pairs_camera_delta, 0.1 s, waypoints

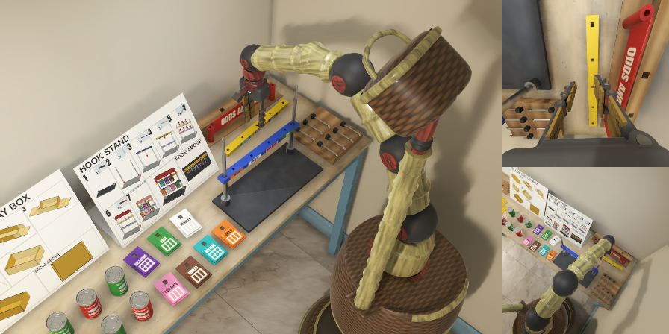R 15 -168 1929, 2 61 80, -76 -50 41, 38. Base. Camera 1481, 1 -63 -78

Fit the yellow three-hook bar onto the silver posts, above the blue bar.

position x=-5 y=-3 z=+33 rotation rx=+0.6 ry=-0.3 rz=+0.2 | base forward=+0 left=+0 turn_left=+0.0
